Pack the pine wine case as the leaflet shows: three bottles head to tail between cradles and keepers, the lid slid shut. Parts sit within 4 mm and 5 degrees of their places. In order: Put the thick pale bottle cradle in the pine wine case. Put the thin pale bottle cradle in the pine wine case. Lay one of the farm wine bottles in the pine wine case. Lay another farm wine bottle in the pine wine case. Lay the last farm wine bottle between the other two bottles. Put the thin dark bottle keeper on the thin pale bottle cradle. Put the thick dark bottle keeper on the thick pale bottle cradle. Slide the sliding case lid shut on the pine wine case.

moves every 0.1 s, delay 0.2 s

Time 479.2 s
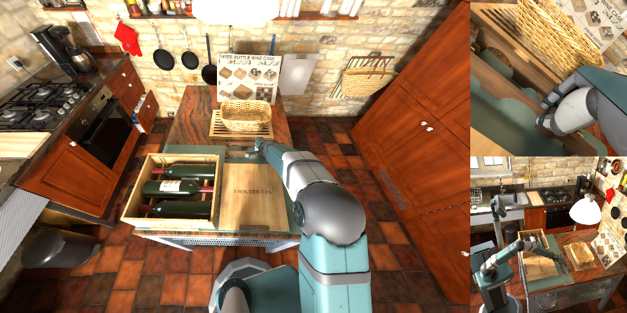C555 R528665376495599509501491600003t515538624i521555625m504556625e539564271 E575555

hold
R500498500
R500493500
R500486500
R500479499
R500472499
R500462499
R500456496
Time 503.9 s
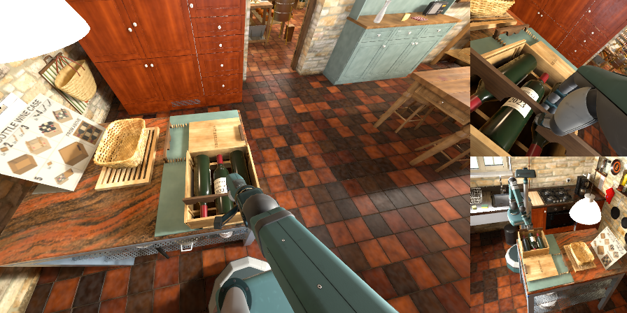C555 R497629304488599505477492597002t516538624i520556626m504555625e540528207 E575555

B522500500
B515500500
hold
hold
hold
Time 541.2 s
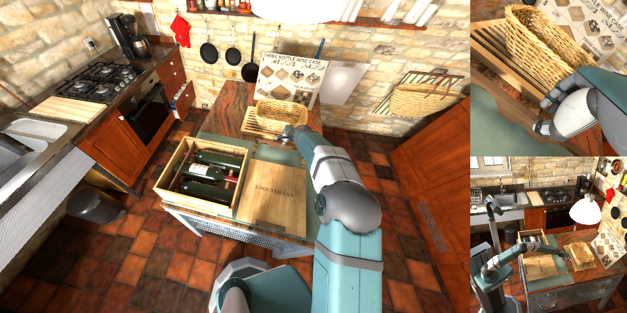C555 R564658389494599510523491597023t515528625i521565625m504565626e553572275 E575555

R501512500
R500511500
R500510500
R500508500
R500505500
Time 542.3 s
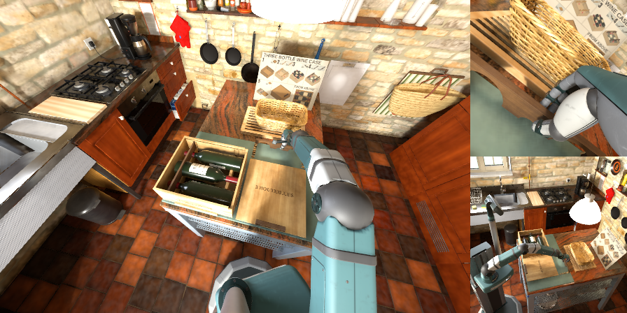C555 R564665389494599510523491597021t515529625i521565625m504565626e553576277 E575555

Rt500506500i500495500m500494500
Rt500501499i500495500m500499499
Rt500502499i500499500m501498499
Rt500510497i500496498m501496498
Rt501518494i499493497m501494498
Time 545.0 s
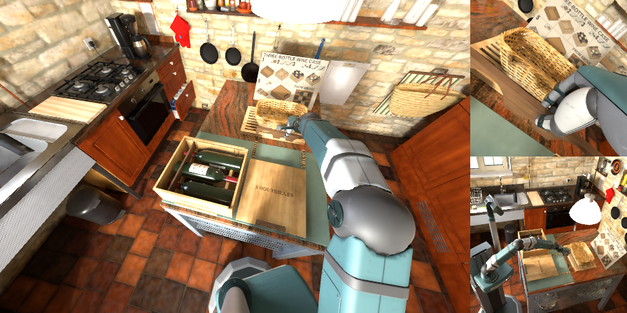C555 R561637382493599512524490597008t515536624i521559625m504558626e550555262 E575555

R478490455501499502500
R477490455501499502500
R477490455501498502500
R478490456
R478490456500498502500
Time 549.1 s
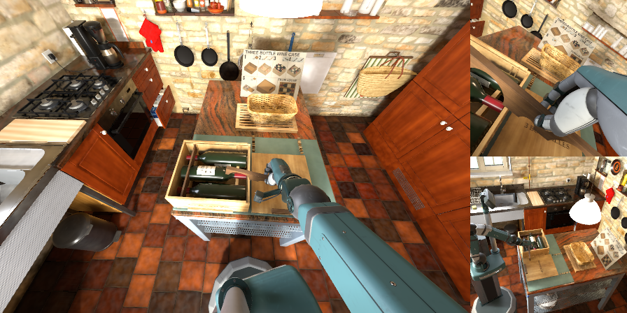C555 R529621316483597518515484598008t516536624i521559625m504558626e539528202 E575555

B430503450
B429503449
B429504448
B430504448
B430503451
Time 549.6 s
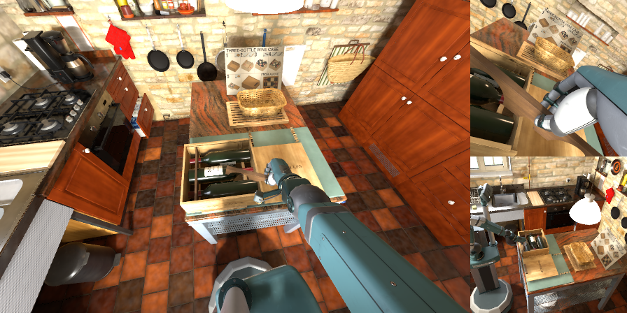C555 R529621316483597518515484598008t516536624i521559625m504558626e539528202 E575555

B432503453
B434503452
B437503454
B441503458
B445503461
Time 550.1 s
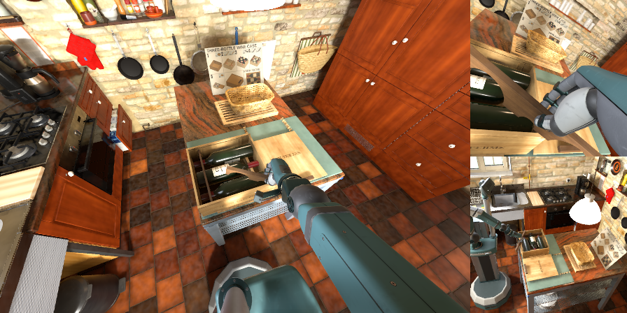C555 R529621316483597518515484598008t516536624i521559625m504558626e539528202 E575555

B450502465
B456502470
B461502473
B467501477
B473501483
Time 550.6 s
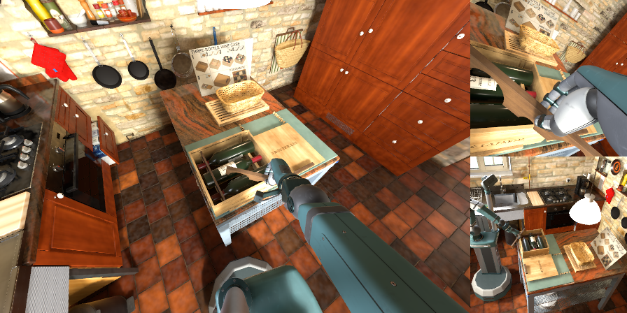C555 R529621316483597518515484598008t516536624i521559625m504558626e541528202 E575555

R500500500 B480501486
B487501491
B494501496
hold
hold
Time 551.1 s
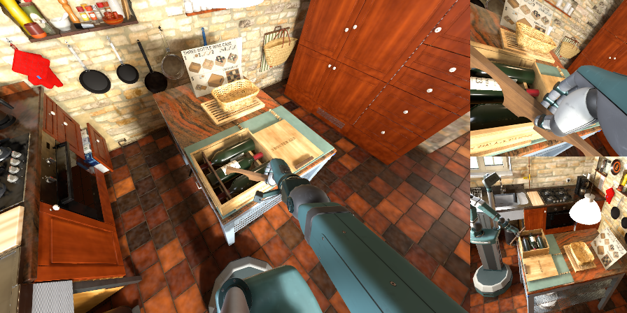C555 R529621316483597518515484598008t516536624i521559625m504558626e542528203 E575555

hold
hold
hold
R500499500
hold
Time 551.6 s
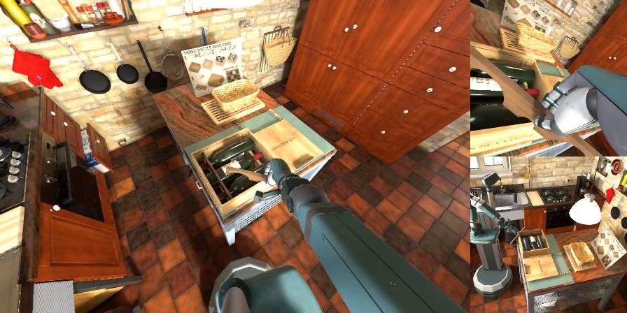C555 R529621316483597518515484598008t516536624i521559625m504558626e542528203 E575555

hold
B500500500
B498500498
B494500492
B489500486
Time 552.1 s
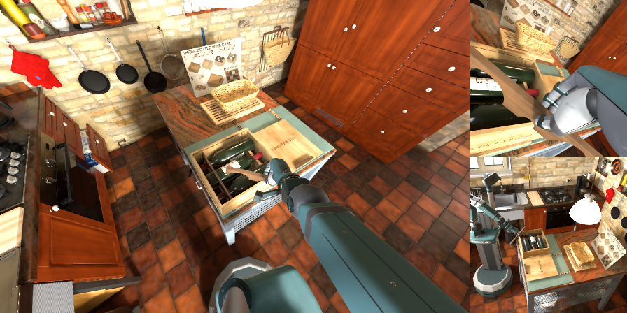C555 R529621316483597518515484598008t516536624i521559625m504558626e542528203 E575555

B483500480
B477500474
B472501468
R500500499 B468501462
R501500500 B463501456
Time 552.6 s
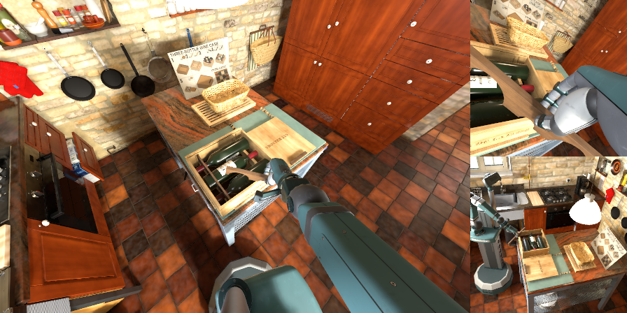C555 R529620316483597518515484598008t516536624i521559625m504558626e542528203 E575555

B459501450
B454502442
B451502436
B448503433
R501500500 B445503428
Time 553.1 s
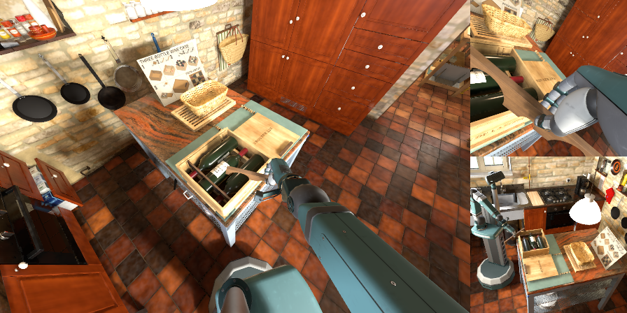C555 R529621316483597518515484598008t516536624i521559625m504558626e542528203 E575555

B443504425
B441504421
B439504420
B438505419
B437505417
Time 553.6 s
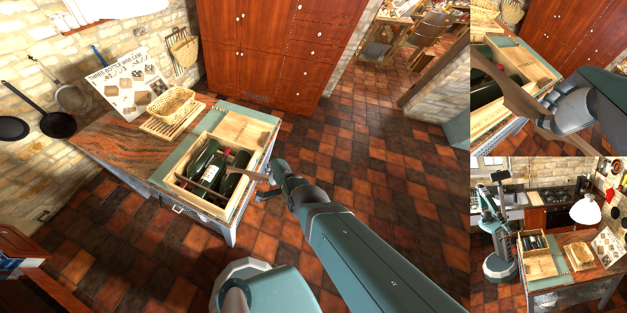C555 R529621316483597518515484598008t516536624i521559625m504558626e542528203 E575555

B438505419
B439505420
B439505420
B440505423
B442505425
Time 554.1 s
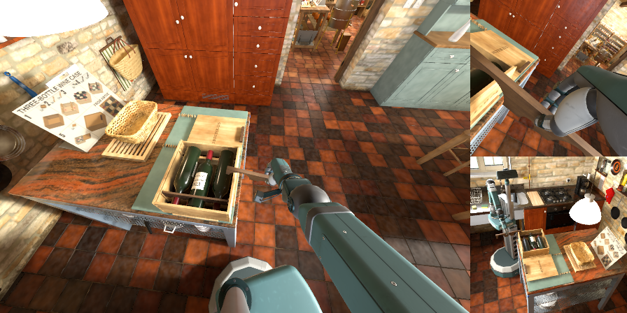C555 R529621316483597518515484598008t516536624i521559625m504558626e542528203 E575555

B444504428
B447504433
B451504437
B454503442
R500499500 B459503449
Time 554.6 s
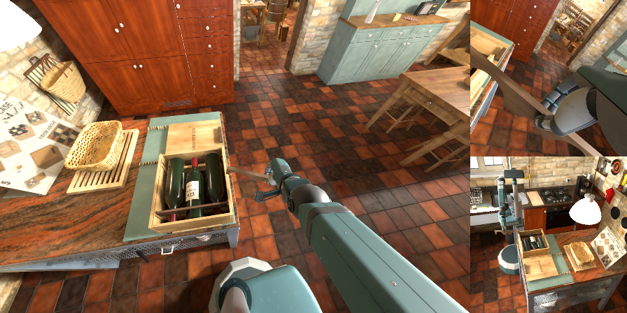C555 R529621316483597518515484598008t516536624i521559625m504558626e542528203 E575555

B463502454
B467502461
B472501467
B477501474
B482501480
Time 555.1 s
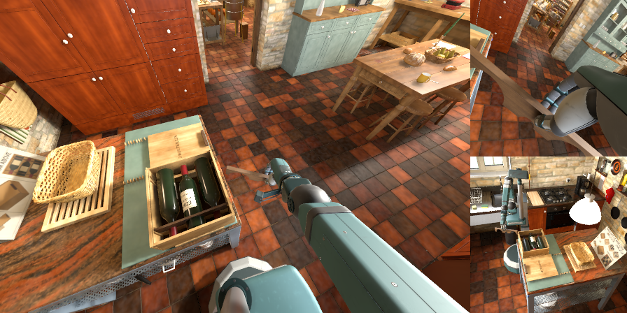C555 R529620316483597518515484598008t516536624i521559625m504558626e542528203 E575555

R500500500 B488501486
B494501493
B498501501
B498501514
B496500531
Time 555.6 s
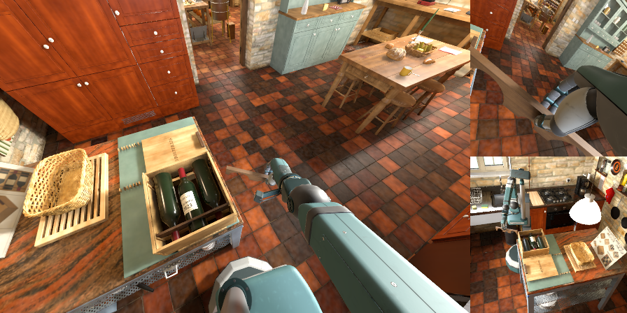C555 R529620316483597518515484598008t516536624i521559625m504558626e542528203 E575555

R498500500 B494500547
R498500500 B494500555
B494500553
B495500542
B497501525
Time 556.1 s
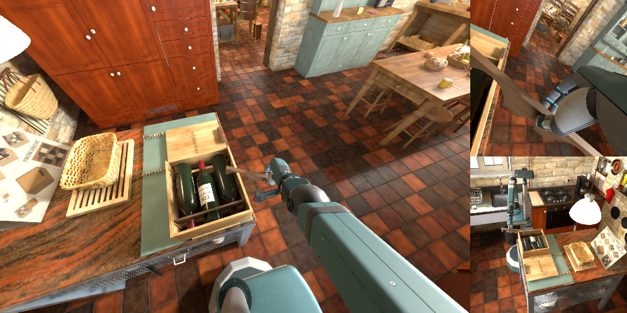C555 R529621316483597518515484598008t516536624i521559625m504558626e542528203 E575555

hold
R502499500
hold
hold
hold
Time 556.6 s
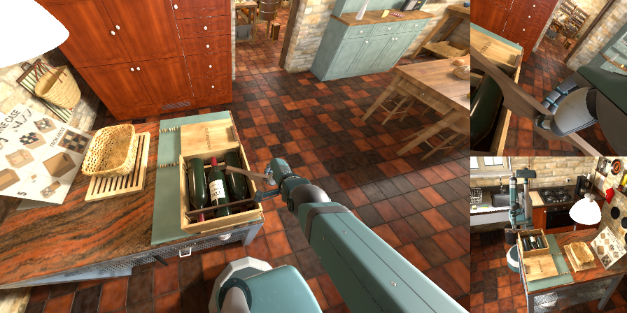C555 R529620316483597518515484598008t516536624i521559625m504558626e542528203 E575555

R500500500
hold
hold
R495500504500498500500 B500500500
R488501509499496499500
R479503516499494499500
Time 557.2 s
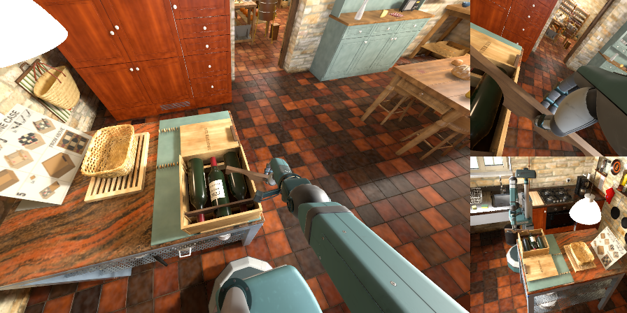C555 R529620316483597518514484598008t516536624i521559625m504558626e542528204 E575555

R471504522499492498500
R465504526498491498500
R460504529498490498500
R457504530499490498500
R457504530499490498500
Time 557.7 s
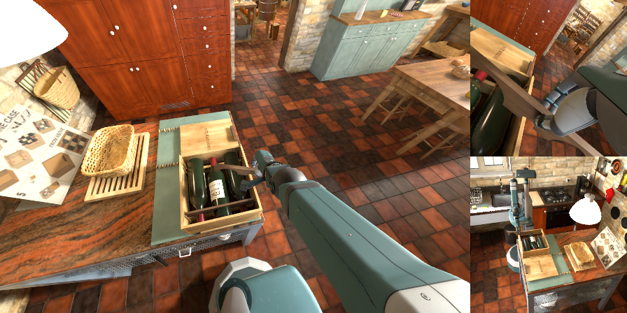C555 R514622327484598513500487599008t516536624i521559625m504558626e539530219 E575555

R457504529499491497500
R457504529499491498500
R458504530499492498500
R459505529499492498500
R463509525499493498500
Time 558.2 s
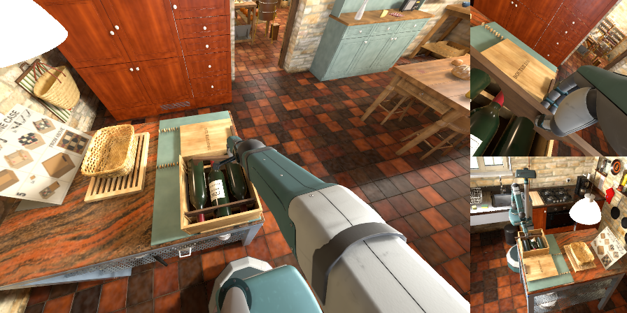C555 R492625343488599507482491598008t516536624i521559625m504558626e530538238 E575555

R471513520500495498500
R483515511501497499500
R493514503
R498508499
hold
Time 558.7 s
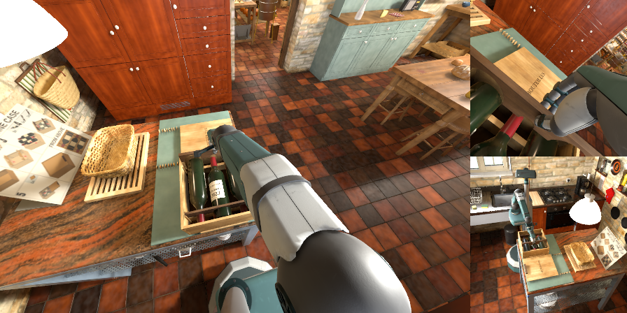C555 R477632353491600504472493596008t516536624i521559625m504558626e523546249 E575555

R500500500
R500499500500500500500
hold
R499502500
R498504500500501501500
R498505500
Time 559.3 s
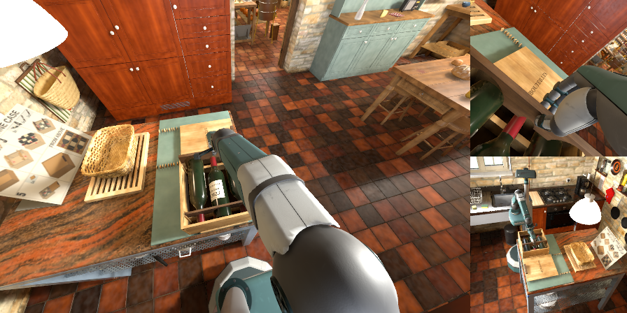C555 R477633353491599505472493596008t516536624i521559625m504558626e523546250 E575555

R499505500
R500505500
R500505500
hold
hold
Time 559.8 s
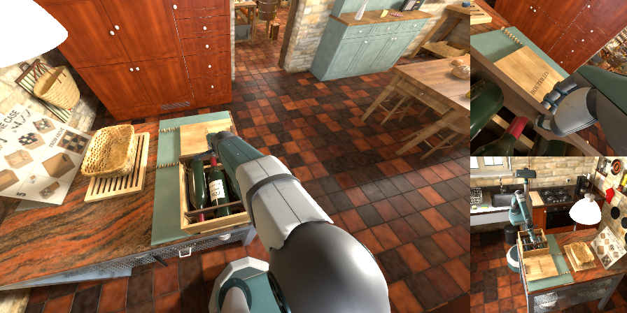C555 R476636354490599505473493596008t515536624i521559625m504558626e522547251 E575555

R501500499
hold
hold
R501498500
R502497500
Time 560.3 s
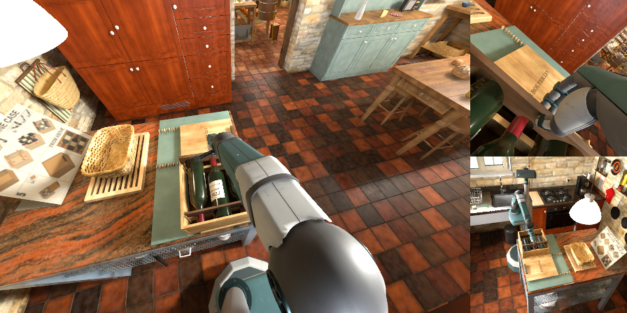C555 R476637354490599505473493596008t515536624i521559625m504558626e522547251 E575555

hold
R501500500
R500501500
R499502500
hold
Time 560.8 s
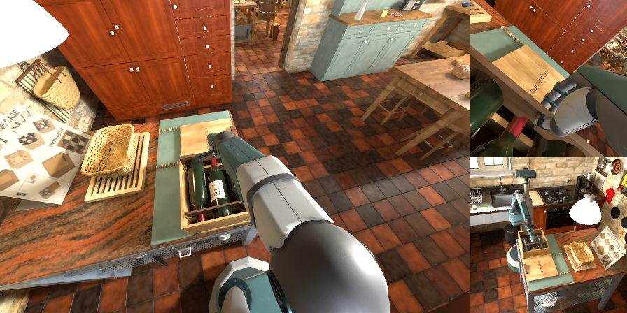C555 R477637354490599505473493596008t516536624i521559625m504558626e523547251 E575555

hold
hold
R500502499
R500505499
R500506499
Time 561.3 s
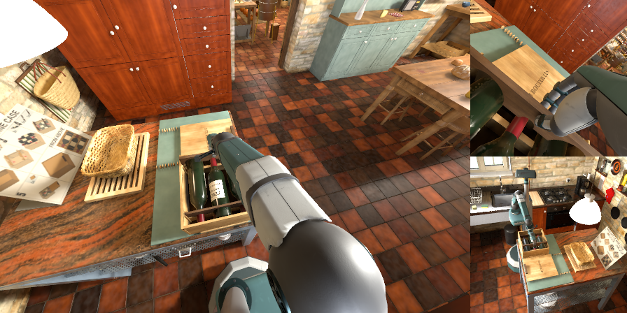C555 R477637354490599505473493596008t515536624i521559625m504558626e522548251 E575555

R500506500
R500506500
R500505499
R500503499
hold
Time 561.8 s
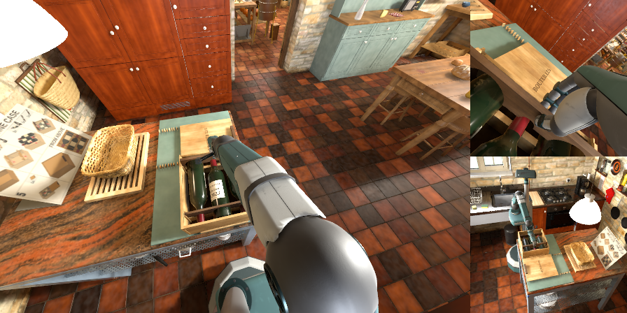C555 R476641353490599505473493596008t515536624i521559625m504558626e522548252 E575555

hold
hold
R500505500
R500512500
R500516500499501500500
R500517500
